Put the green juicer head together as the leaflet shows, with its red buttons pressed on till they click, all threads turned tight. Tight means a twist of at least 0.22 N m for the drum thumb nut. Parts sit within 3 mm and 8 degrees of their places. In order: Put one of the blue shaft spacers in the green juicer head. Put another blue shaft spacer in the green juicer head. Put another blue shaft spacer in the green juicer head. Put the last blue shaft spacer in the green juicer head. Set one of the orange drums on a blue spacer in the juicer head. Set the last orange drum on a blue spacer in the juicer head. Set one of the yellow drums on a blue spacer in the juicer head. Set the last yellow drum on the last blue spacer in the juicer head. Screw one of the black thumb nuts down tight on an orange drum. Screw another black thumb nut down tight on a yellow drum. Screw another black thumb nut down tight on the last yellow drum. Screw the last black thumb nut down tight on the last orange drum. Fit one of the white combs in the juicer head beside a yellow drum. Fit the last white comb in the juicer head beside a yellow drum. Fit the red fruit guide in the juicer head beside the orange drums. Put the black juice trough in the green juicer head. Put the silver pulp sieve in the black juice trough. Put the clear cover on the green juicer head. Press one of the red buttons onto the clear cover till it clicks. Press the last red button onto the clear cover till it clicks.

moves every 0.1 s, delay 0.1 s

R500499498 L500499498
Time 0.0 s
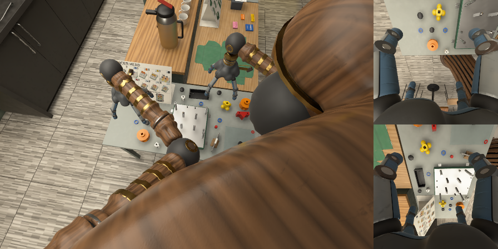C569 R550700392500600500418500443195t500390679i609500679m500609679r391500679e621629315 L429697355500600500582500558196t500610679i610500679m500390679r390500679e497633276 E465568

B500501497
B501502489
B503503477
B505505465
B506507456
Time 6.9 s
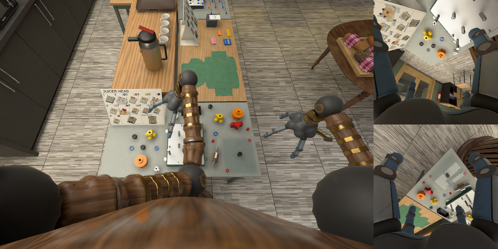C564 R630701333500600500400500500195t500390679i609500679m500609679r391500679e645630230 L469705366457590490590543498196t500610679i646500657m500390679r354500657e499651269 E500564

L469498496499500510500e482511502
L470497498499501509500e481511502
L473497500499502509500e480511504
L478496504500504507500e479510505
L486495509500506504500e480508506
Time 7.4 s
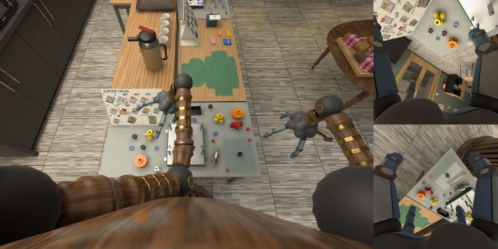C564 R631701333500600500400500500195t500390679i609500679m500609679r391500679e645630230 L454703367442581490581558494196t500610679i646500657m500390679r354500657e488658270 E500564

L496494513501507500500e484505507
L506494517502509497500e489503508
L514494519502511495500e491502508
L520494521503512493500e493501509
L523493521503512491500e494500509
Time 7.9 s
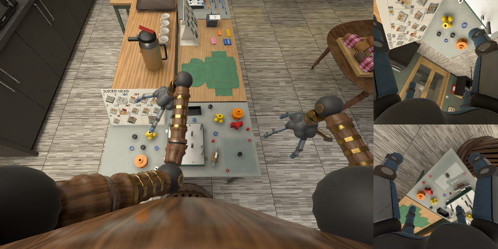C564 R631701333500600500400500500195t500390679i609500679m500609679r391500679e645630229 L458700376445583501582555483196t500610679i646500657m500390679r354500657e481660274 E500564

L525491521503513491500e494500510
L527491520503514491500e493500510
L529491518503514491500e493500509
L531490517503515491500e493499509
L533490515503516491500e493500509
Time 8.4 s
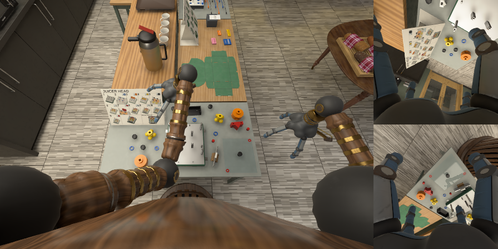C564 R631701333500600500400500500195t500390679i609500679m500609679r391500679e645630229 L476696389463591518582542461196t500610679i646500657m500390679r354500657e477660279 E500564

L534491512502516492500e492500508
L534491509502517492500e492500508
L535491507502517492500e491500507
L535491504502518492500e490501508
L534492502501518492500e490501507
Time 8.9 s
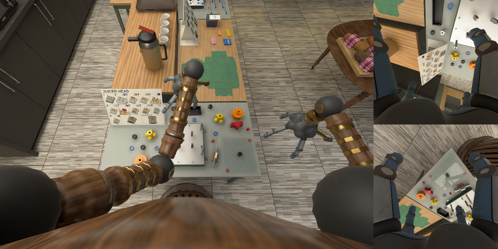C564 R631701333500600500400500500195t500390679i609500679m500609679r391500679e645630229 L495692394481594529572534439196t500610679i646500657m500390679r354500657e471661282 E500564

L533493500501518493500e490501507
L532493499502519494500e489501507
L529494497502519494500e488501506
L527494496502518494500e488501506
L524496495502518495500e488501506
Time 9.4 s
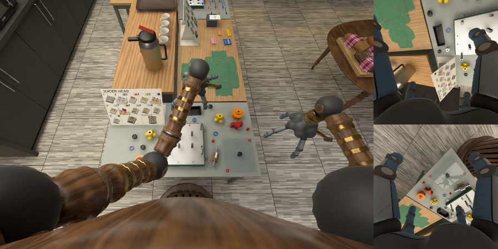C564 R631701333500600500400500500195t500390679i609500679m500609679r391500679e645630229 L514689395502594534550529418196t500610679i646500657m500390679r354500657e465662285 E500564

L522497494502518496500e488501505
L520497492502518496500e487501505
L520498491502518495500e487501504
L519500489502517495500e487501503
L518500487501517496500e487501503
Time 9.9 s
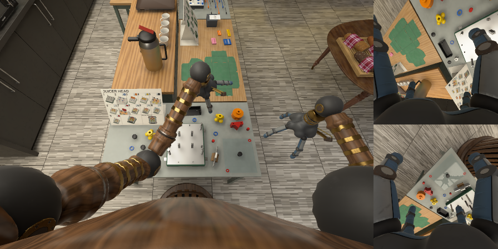C564 R631701333500600500400500500195t500390679i609500679m500609679r391500679e645630229 L528688390522592534519530406196t500610679i646500657m500390679r354500657e457663287 E500564

L516500485501516496500e488501503
L515500486501515496500e487501503
L511499488502513496500e487500504
L506496491502511497500e487499505
L502495495501510497500e488498507
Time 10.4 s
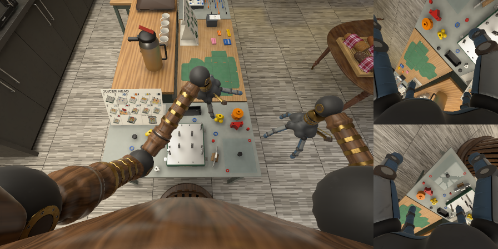C564 R631701333500600500400500500195t500390679i609500679m500609679r391500679e645630229 L536688384535589529495533406196t500610679i646500657m500390679r354500657e450664287 E500564

L497494499501508498500e488498509
L492493503502505499500e486497510
L487492507502503499500e485497511
L483492509502502500500e484496512
L480492510502502501500e484495512
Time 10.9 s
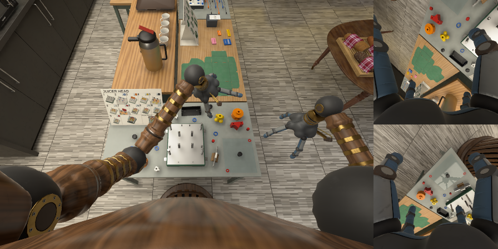C564 R631701333500600500400500500195t500390679i609500679m500609679r391500679e645630229 L533685386540587528487536408196t500610679i646500657m500390679r354500657e442662292 E500564

L478492510502501501500e483494512
L477493510502500501500e482495511
L475494510502500502500e481495511
L474495508501501502500e481494510
L473497507501501502500e480494509
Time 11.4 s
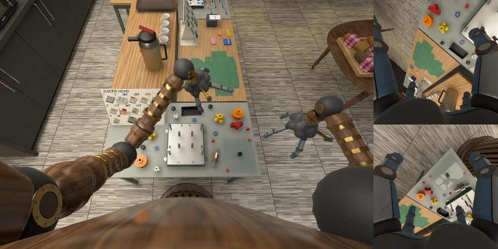C564 R631701333500600500400500500195t500390679i609500679m500609679r391500679e645630229 L520681392537587531484539409196t500610679i646500657m500390679r354500657e432660296 E500564

L473498506501500502500e479494508
L472500505500500503500e479494507
L472501503500500503500e479494506
L471501502500500503500e478494504
L471502501500500503500e478494503
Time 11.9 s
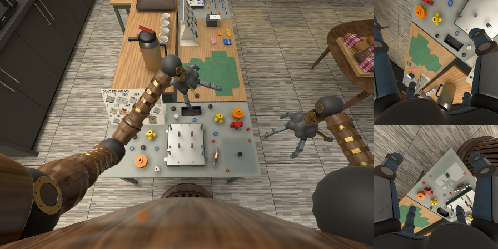C564 R631701333500600500400500500195t500390679i609500679m500609679r391500679e645630229 L506682395533589532482540410196t500610679i646500657m500390679r354500657e420658297 E500564

L471503500499500503500e478494503
L470505498499500503500e478494502
L470506497499500503500e478494500
L470507496498500503500e478493499
L470507495498500503500e478493499
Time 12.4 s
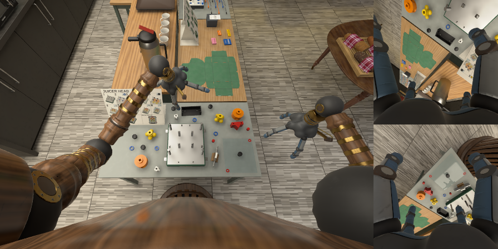C564 R631701333500600500400500500195t500390679i609500679m500609679r391500679e645630229 L490685395528591532480538410196t500610679i646500657m500390679r354500657e408656295 E500564

L470508493498500503500e479494497
L470509492498500504500e479494496
L471509491497499504500e480494496
L471510489497499503500e481494495
L471510488497500503500e480494493
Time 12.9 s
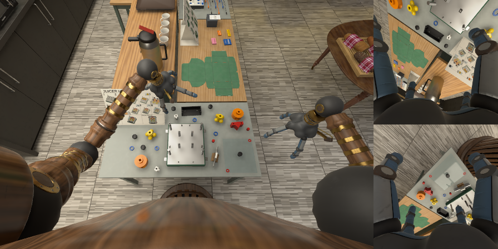C564 R631701333500600500400500500195t500390679i609500679m500609679r391500679e645630229 L473691391522594528478533408196t500610679i646500657m500390679r354500657e397654291 E500564

L472510488497500503500e481494493
L473510487497499502500e483495492
L473511486496499502500e483495491
L474511485496500502500e484495492
L475511484496500502500e484495491
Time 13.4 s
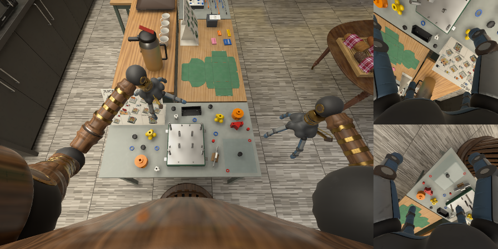C564 R631701333500600500400500500195t500390679i609500679m500609679r391500679e645630229 L459696385518596523478527406196t500610679i646500657m500390679r354500657e387652284 E500564

L476511483496499502500e485495490
L476510483496499502500e486495490
L476510483496499502500e487495490
L477510483496500502500e487495490
L477509483496500502500e488495490
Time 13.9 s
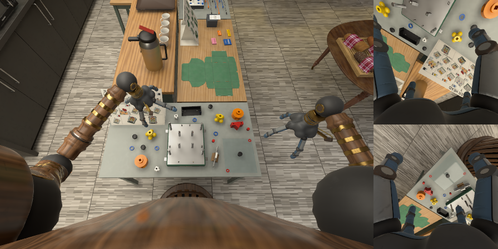C564 R631701333500600500400500500195t500390679i609500679m500609679r391500679e646630229 L447703376514598517478520404196t500610679i646500657m500390679r354500657e379649276 E500564

L477507483497500502500e488495489
L477507483497500502500e488495489
L477506483496500502500e488494490
L476505484496500502500e488494491
L476504485497501502500e488494490
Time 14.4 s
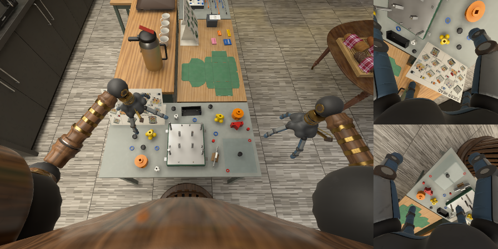C564 R631701333500600500400500500195t500390679i609500679m500609679r391500679e646630230 L434707367510599512477514404196t500610679i646500657m500390679r354500657e372647269 E500564

L476503485497501502500e488493490
L476502486497501502500
L477501486498502502500
L476500487498501502500
L476500487498501502500
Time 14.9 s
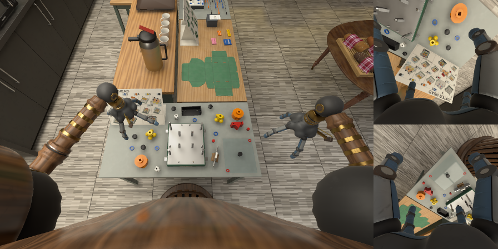C564 R631701333500600500400500500195t500390679i609500679m500609679r391500679e646630230 L421708359507600507475509404196t500610679i646500657m500390679r354500657e365643262 E500564

L478500487498502502500
L479499488498502502500
L480498489498501502500
L482498490498501502500
L483498490498501502500
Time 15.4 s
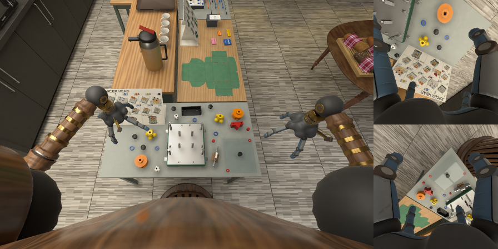C564 R632701333500600500400500500195t500390679i609500679m500609679r391500679e646630230 L409708352503600503471504404196t500610679i646500657m500390679r354500657e360639256 E500564

L485498490498502501500
L486498491499502501500
L487499492499501501500
L489499493499500501500
L492498494499501501500
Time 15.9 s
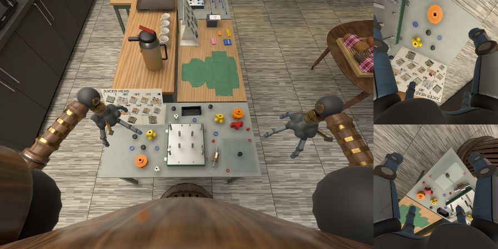C564 R632701333500600500400500500195t500390679i609500679m500609679r391500679e646630230 L401708348501600501469501405196t500610679i646500657m500390679r354500657e357636253 E500564

L494498495
L495499496
L496499496
hold
hold
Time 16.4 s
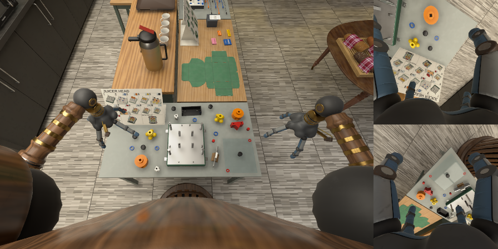C564 R632701333500600500400500500195t500390679i609500679m500609679r391500679e646630230 L399707347501600500468501405196t500610679i646500657m500390679r354500657e356634251 E500564

L499500499
hold
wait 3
L500499498
hold
hold
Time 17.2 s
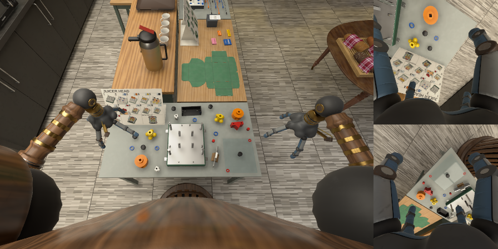C564 R632701333500600500400500500195t500390679i609500679m500609679r391500679e646630230 L399707346500600500468500405196t500610679i646500657m500390679r354500657e356634251 E500564

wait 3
R499501498501501500500
R499502497501502500500
R498502496501502500500
R498503496501503500500
R497504496501504500500
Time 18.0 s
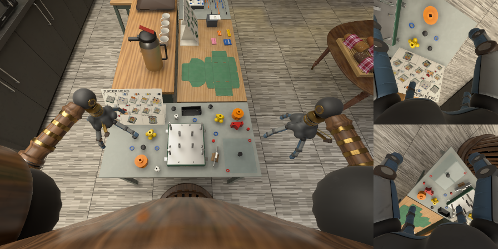C564 R631702332500600501400500503195t500390679i609500679m500609679r391500679e644632228 L399707346500600500468500405196t500610679i646500657m500390679r354500657e356634251 E500564

R497505496502504500500
R497505496502505500500
R496505495502505500500
R495506495503506500500
R495506496503507500500
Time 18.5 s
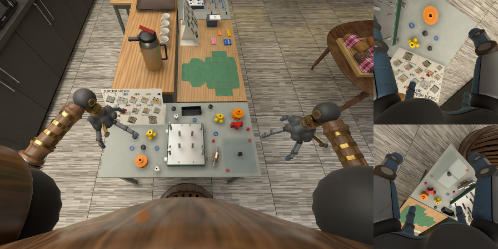C564 R629705331500600505401499514195t500390679i609500679m500609679r391500679e640635223 L399707346500600500468500405196t500610679i646500657m500390679r354500657e356634251 E500564

R495506495503507500500
R494507495503507500500
R494506496504508500500
R492506497504509501500
R492506498505509501500
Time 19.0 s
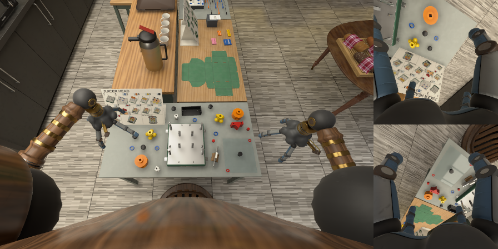C564 R626709329501599511404498527195t500390679i609500679m500609679r391500679e633640217 L399707347500600500468500405196t500610679i646500657m500390679r354500657e356634251 E500564

R492505499505510500500
R491504499505510501500
R490503500506510501500
R490502502507511501500
R491501504507512501500
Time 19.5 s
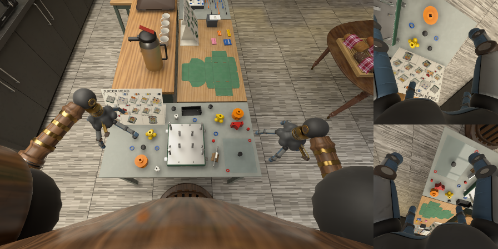C564 R622711330502598521411492545195t500390679i609500679m500609679r391500679e623646210 L399707347501600500468500405196t500610679i646500657m500390679r354500657e356634251 E500564

R490499505507512502500
R490498506508512502500
R490496508509512502500
R490494510509513502500e474513495 L500499498
R490492511509513502500e472514497
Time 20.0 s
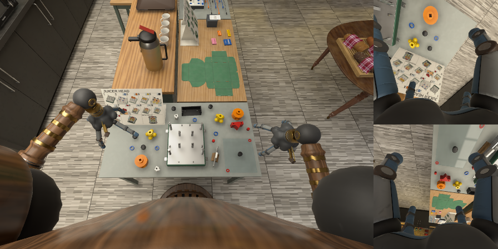C564 R616710336506593536426480564195t500390679i609500679m500609679r391500679e610652206 L399707347501600500468500405196t500610679i646500657m500390679r354500657e356634251 E500564

R488491513509512503500e472513499
R485491515510512504500e471513501
R482492517509511505500e469514504
R475492520508509506500e468515509
R465494524508506508500e467516514
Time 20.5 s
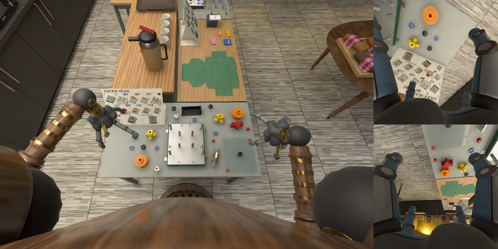C564 R606705346508586550444462574195t500390679i609500679m500609679r391500679e593660208 L399707347501600500468500405196t500610679i646500657m500390679r354500657e356634251 E500564

R455498527506502509500e466517519
R446500528504498510500e468516525
R439500529502494510500e471514529
R434499529501491510500e473513532
R431496529501488510500e474511534
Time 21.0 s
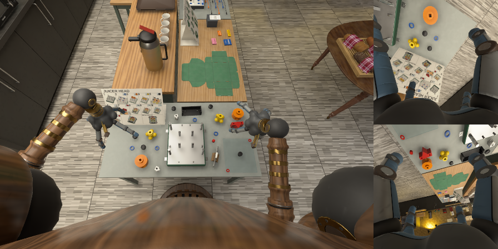C564 R578705361493583556449449569195t500390679i609500679m500609679r391500679e576668221 L399707346501600500468500405196t500610679i646500657m500390679r354500657e357634251 E500564

R430493528502487509500e476510535
R430489527502485508500e478508537
R432484526502484508500e480506539
R434479525503484507500e482504540 L501499499500500501500
R437477524503484506500e483502540
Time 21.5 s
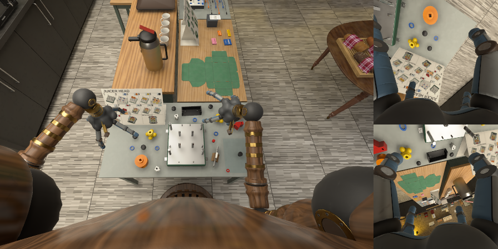C564 R538698377465578553441438553195t500390679i609500679m500609679r391500679e565672241 L399707346500600500468500405196t500610679i646500657m500390679r354500657e357634251 E500564

R440475522504484505500e485500541
R444472520504484503500
R447471518505483502500
R450470516505483502500
R455471513505484501500e494493541
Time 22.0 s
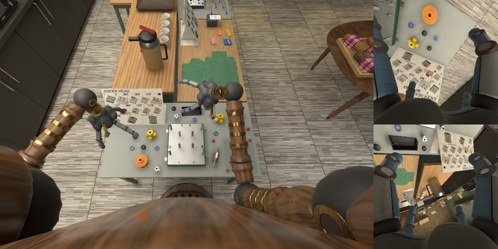C564 R502682389444571543432431525195t500390679i609500679m500609679r391500679e558671263 L399707346500600500468500405196t500610679i646500657m500390679r354500657e357634251 E500564

R459471511505484499500e498491541
R463471511506483498500e500490542
R467474509506484497500e501489540
R472477507505485497500e502488538
R476479505505485496500e504486537
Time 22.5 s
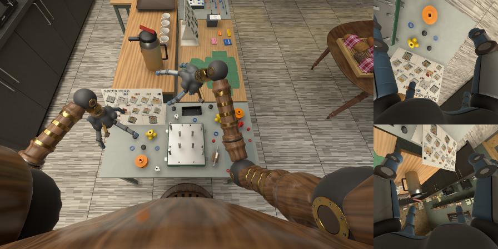C564 R483669394437570533425434499195t500390679i609500679m500609679r391500679e558665284 L399707346500600500468500405196t500610679i646500657m500390679r354500657e357634250 E500564

R480482504505485495500e506485536
R484484503505486494500e507484535
R488487502505487493500e508484533
R492490502504487493500e509483532
R496492502504487492500e510482531
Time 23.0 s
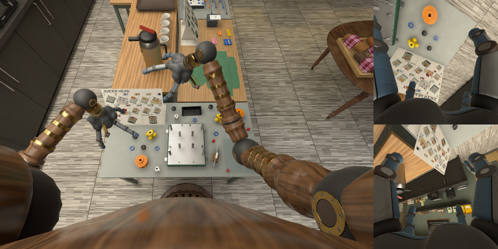C564 R473661396438576522422445472195t500390679i609500679m500609679r391500679e562657302 L400707346500600500468500405196t500610679i646500657m500390679r354500657e357634250 E500564

R499495502503488492500e512481530
R503498502503489491500e513480528
R506499502502490491500e513480526
R509501502502490491500e513480524
R512503502502490490500e513480523
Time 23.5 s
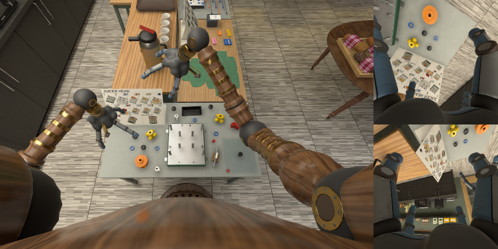C564 R473660398448584514422460452195t500390679i609500679m500609679r391500679e569647316 L399707346500600500468500405196t500610679i646500657m500390679r354500657e357634250 E500564

R515503503501491490500e514480522
R517505502500492491500e514480520
R519505503500493491500e514480518
R520506503500494490500e513480517
R522506503500494490500e512481516
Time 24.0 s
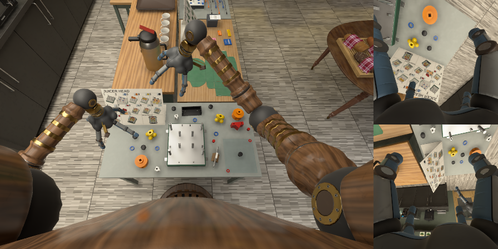C564 R483664400465593509425477438195t500390679i609500679m500609679r391500679e577637325 L399707346500600500468500405196t500610679i646500657m500390679r354500657e357634250 E500564

R523506503500494491500e513482514
R523505503499495492500e512482513
R524505503499496492500e511482512
R524505502499496492500e510483511
R524505502499496492500e510485510
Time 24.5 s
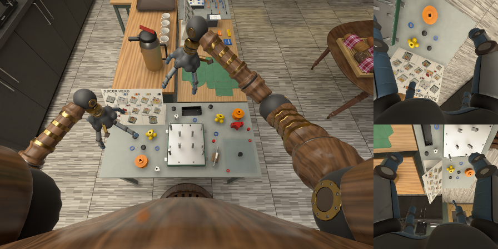C564 R496668402480598505428489431195t500390679i609500679m500609679r391500679e585629331 L399707345500600500468500405196t500610679i646500657m500390679r354500657e357634250 E500564

R523504502499497493500e509485509
R522504502499498493500e508486508
R522503502499498493500e507487508
R520503501499498494500e506489507
R518502501499498495500e505489506
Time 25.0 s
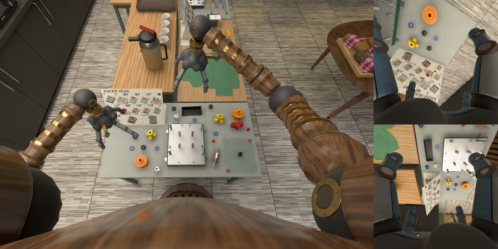C564 R507670404492600503431496428195t500390679i609500679m500609679r391500679e591622334 L399707345500600500468500405196t500610679i646500657m500390679r354500657e357634250 E500564

R516502500499498496500e504490505
R515501500499499497500e503492504
R513501500499500497500e502493504
R510501499499499497500e501494504
R508500499e500495503
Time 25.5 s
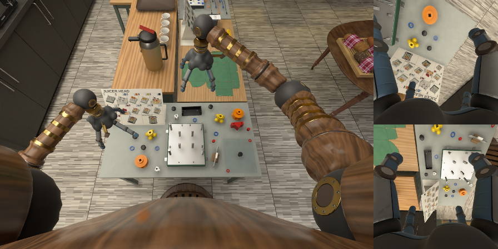C564 R515672405499600500432499427195t500390679i609500679m500609679r391500679e593618336 L399707345500600500468500405196t500610679i646500657m500390679r354500657e357634250 E500564

R506499499500500499500e500496502
hold
hold
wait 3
R502499498
R503499497
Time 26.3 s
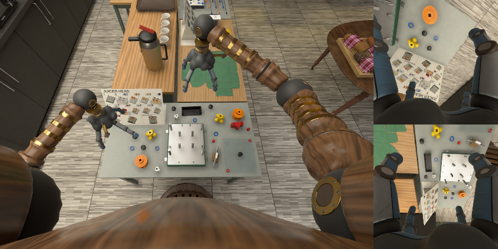C564 R517672405500600500432500426195t500390679i609500679m500609679r391500679e594618336 L399707345500600500468500405196t500610679i646500657m500390679r354500657e357634250 E500564

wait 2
Rt500501500i499500500m500499500r501500500 Lt500499500m500501500
Rt500507500i494500500m500494500r506500500 Lt500493500m500507500
R501499499t500512500i488500500m500488500r512500500 Lt500488500m500512500
Rt500511500i489500500m500489500r511500500 Lt500489500m500512500
Rt500508500i489500500m500489500r511500500 Lt500491500m500511500
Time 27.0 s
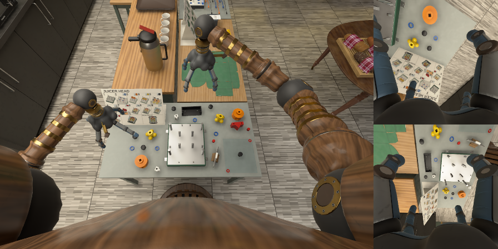C564 R517672405500600500432500426181t500400679i600500679m500600679r400500679e594618335 L399707345500600500468500405181t500600679i646500657m500400679r354500657e357634250 E500564

Rt500505500i489500500m500489500r511500500 Lt500494500m500511500
Rt500505500i489500500m500489500r511500500 Lt500495500m500511500
Rt500506500i489500500m500489500r511500500 Lt500495500m500511500
Rt500507500i489500500m500489500r511500500 Lt500493500m500511500
Rt500508500i489500500m500489500r511500500 Lt500492500m500511500
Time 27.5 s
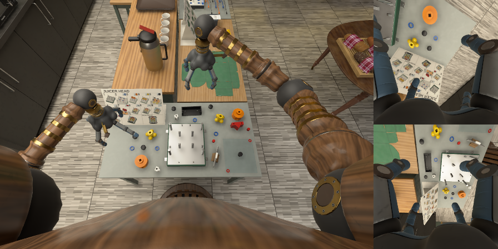C564 R517672405500600500432500426155t500410679i584500679m500584679r416500679e594618335 L399707345500600500468500405155t500590679i646500657m500416679r354500657e357634250 E500564

Rt500508500i489500500m500489500r511500500 Lt500492500m500511500
Rt500509500i489500500m500489500r511500500 Lt500492500m500512500
Rt500509500i489500500m500489500r511500500 Lt500492500m500512500
Rt500509500i488500500m500488500r512500500 Lt500492500m500512500
Rt500509500i488500500m500488500r512500500 Lt500492500m500512500
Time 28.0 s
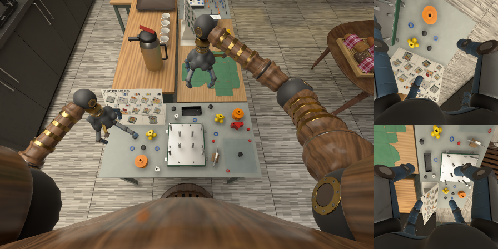C564 R517672405500600500432500426126t500423679i568500679m500568679r432500679e594618335 L399707345500600500468500405125t500578679i646500657m500433679r354500657e357634250 E500564

Rt500509500i488500500m500488500r512500500 Lt500492500m500512500
Rt500511500i487500500m500487500r513500500 Lt500490500m500512500
Rt500512500i487500500m500487500r513500500 Lt500489500m500513500
Rt500512500i487500500m500487500r513500500 Lt500488499m500513495
Rt500513500i487500500m500487500r513500500 Lt500488499m500513490
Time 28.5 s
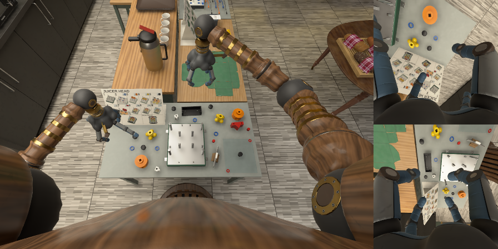C564 R517672405500600500432500426091t500439679i550500679m500550679r450500679e594618335 L399707345500600500468500405093t500563679i646500657m500451679r354500657e357634250 E500564

Rt500513500i487500500m500487500r513500500 Lt500488500m500511488
Rt500513499i487500499m500487499r513500499 Lt500489500m500512488
Rt500513499i493500499m500493499r507500499 Lt500489496m500504494
Rt500513500i494500500m500494500r506500500 Lt500488490m500504496
Rt500512500 Lt500489488m500503499
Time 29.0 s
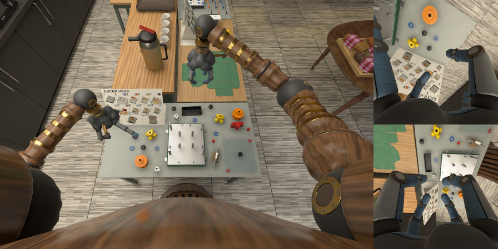C564 R517672405500600500432500426055t500459679i534500679m500534679r466500679e594618335 L399707345500600500468500405058t500545676i646500657m500467664r354500657e357634250 E500564

Rt500505498i490500496m500490496r510500496 Lt500488488m500503499
Rt500501500i498500500m500498500r502500500 Lt500490495i499500501m500508496r501500501
Rt500502499i496500498m500496498r504500498 Lt500504504i499500500m500501500r500500501
Rt500517493i479500489m500479489r521500489 Lt500503501
Rt500499501i502500501m500502501r498500501 Lt500500497
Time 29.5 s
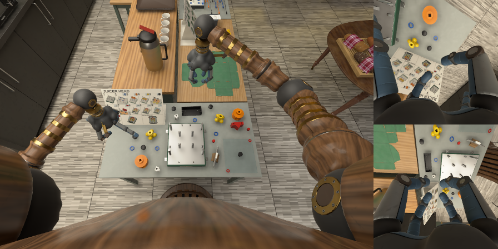C564 R517672405500600500432500426040t500468678i527500678m500527678r473500678e594618335 L399707345500600500468500405042t500534668i644500659m500472662r354500657e357634250 E500564

Rt500498501i502500501m500502501r498500501 Lt500495495i503500497
Rt500493504i514500506m500514506r486500506 Lt500492494i503500497m500511493r501500501
Ri507500503m500507503r493500503 Lt500502500i505500496m500499500r499500499
Lt500501500m500502499
Lt500501501i503500497m500494503
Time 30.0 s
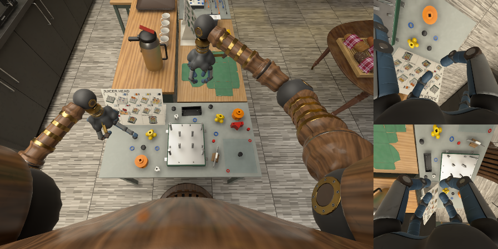C564 R517672405500600500432500426040t500469678i529500678m500529678r471500678e594618335 L399707345500600500468500405037t500531662i641500662m500475660r356500659e357634250 E500564

Li504500496r498500498
Lt500499500
Li503500497
Lr497500497
hold
L503498499i503500497
Li506500494
